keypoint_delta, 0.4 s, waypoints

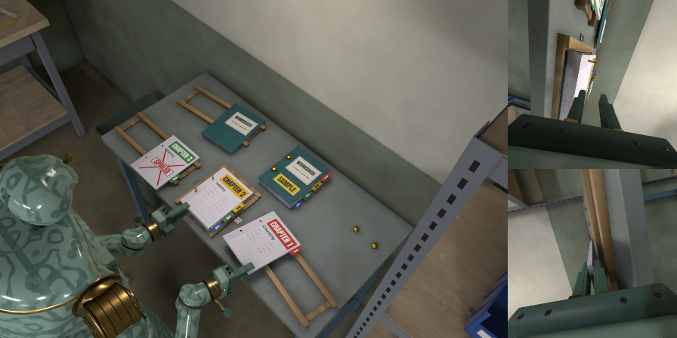R -5 1297 560, 83 15 54, -11 99 -9, 8. L -223 1277 762, 71 16 68, 11 -99 11, 25. Base. Camera 1353, 1 81 59, 100 -1 0

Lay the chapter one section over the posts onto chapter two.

R469464538482491523488476525 L454465557503455511491555496 B500500500
